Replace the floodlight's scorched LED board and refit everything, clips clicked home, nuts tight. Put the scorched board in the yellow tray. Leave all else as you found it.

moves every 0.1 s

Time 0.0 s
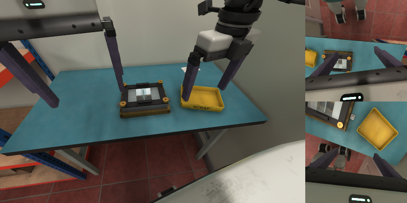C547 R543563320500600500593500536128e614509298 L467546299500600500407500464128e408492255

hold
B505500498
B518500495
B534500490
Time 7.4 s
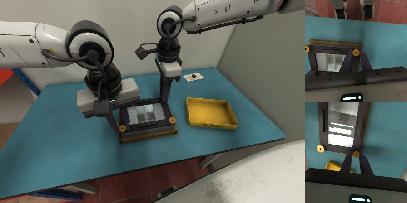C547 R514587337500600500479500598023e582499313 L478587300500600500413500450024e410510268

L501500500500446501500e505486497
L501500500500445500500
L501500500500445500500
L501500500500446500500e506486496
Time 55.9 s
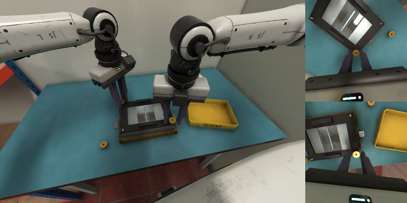C547 R519586308500600501599500490033e594516316 L472586329500600500448500415023e421516275

R500501500500554501500 L500500500501446500500
R500500500500554501500e502494497 L500500500500445500500
R500500500499554500500 L500500500500445500500
R500499500500555500500 L500500500500446500500
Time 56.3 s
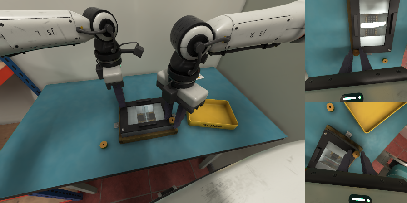C547 R519586308500600500552500414033e594513315 L472586329500600500537500407023e422513274

R500500500500555500500e500493498 L500500500500446500500
R500500500500554500500 L500500501500446500500
R500500500500554500500e500491497 L500500501500446500500e506488498
R500500500500554500500 L500500501500445501500
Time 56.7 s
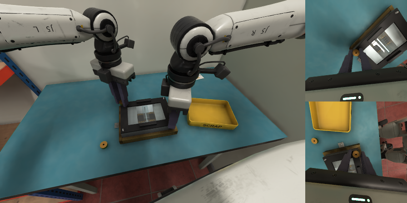C547 R519586308500600500472500404033e594510314 L472586329500600500593500464023e423509273

R500500500500554500500 L500500501500445501500
R500500501500554501500e500492496 L500500501501446501500
R500500500500555500500 L500500501501446501500
R500500500500555500500 L500500501500446501500
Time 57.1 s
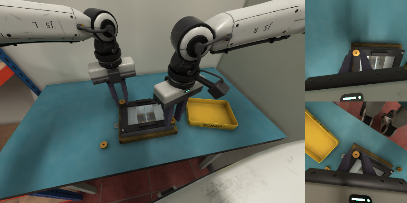C547 R519586308500600500410500456033e593507313 L472586329500600500589500545023e425505272

R500500500500554500500e499491496 L500500501500445500500
R501500500500554500500 L500500501500445501500
R500500500500554500500 L500500500500446501500
R500500500500554500500e497490496 L500500500500446501500
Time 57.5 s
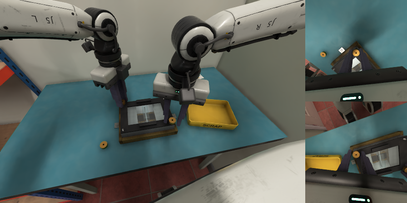C547 R519586308500600500404500526033e593503311 L472586329500600500537500593023e428501271

R500500500500554500500 L500500500500446501500
R500500500500551500481 L500500500500449500510
R500500500500533500500 L500500500500467500500
R500500500500514500500 L500500500500486501500
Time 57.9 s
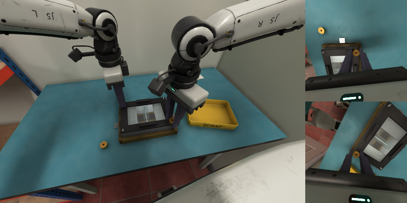C547 R519586308500600500444499583023e592500309 L472586329500600500468500595023e431497270

R500500500500504500500 L500500500500496501500
L500500500500499500500
hold
hold
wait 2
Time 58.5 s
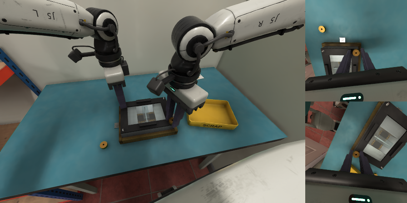C547 R519586308500600500446499584023e592500309 L472586329500600500466500594033e432497270

R500500500500477500500e500502501 L500500500500523500500e498502501
R500500500500454500500 L500500500500546500500
R500500500500447500500 L500500500500554500500
R500500500500446500500 L499500500500554500500
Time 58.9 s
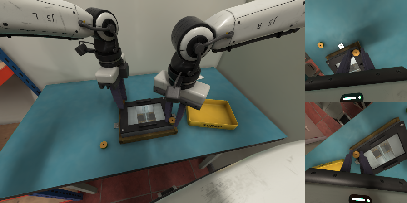C547 R519586308500600500415500552023e593503311 L472586329500600500509500600033e429500271

R500500500500446500500e501507503 L500500500500554500500
R500500500500446500500 L500500500500554500500
R500500500500445500500 L500500500500555500500
R500500500500445500500 L500501500500555500500
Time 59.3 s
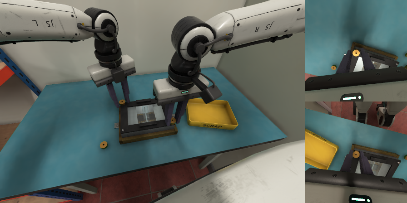C547 R519586308500600500407500463023e594507312 L472586329500600500586500552033e426504272

R500500500500446500500e500506502 L500500500500554500500
R500500500500446500500 L500500500500554500500
R500500500500446500500 L500500500500554500500e497507502
R500500500501446500500 L500500500500554500500
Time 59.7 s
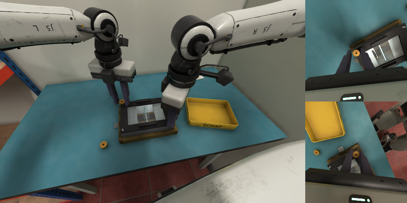C547 R519586308500600500464500407023e594510313 L472586329500600500596501472033e423508273

R500500500501445500500e500505502 L500500500499554500500
R500500500500445500500 L500500500499554500500
R500500500500446500500 L500500500500554500500
R500500500500446500500e499506502 L500500500500554500500
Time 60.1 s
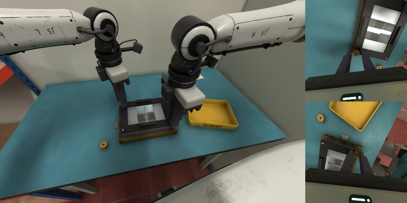C547 R519586308500600500535500406023e594513314 L472586329500600500554500416033e422512274

R500500500500445500500 L500500500500555500500
R500500500500445500500 L500500500500555500500
R500500500500446500500e499505502 L500500500499554500500
R500500500500446500500 L500501499499554500500
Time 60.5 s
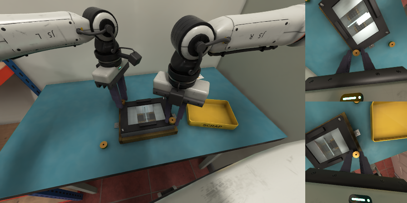C547 R519586308500600500596500472023e594516315 L472586329500600500464500407033e421516275

R500500500500446500500 L500500500500554500500
R500500500501446500500e500505501 L500500500500554500500e500503501
R500500500501445500500 L500500500500554500500
R500500500500445500500 L500500500500555500500
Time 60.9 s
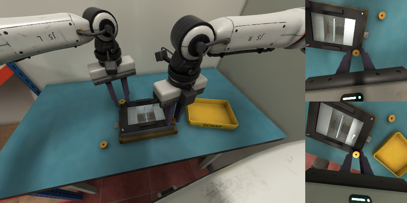C547 R519586308500600500586500552023e594518316 L472586329500600500407500463033e420518275

R500500500500446500500e500504501 L500500500500555500500
R500500500500449500510 L500500500500551500481
R500500500500467500500 L500500500500533500500
R500500500500490500500 L500500500500510500500
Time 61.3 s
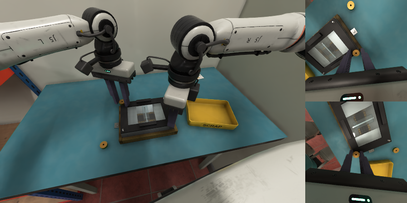C547 R519586308500600500536500593023e594521317 L472586329500600500404500528033e419520275

R500500500500519500500 L500500500500481501500
R500500500500542500500e501493498 L500500500500457501500
R500500500500552500500 L500500500500447500500
R500500500500554500500 L500500500500446500500
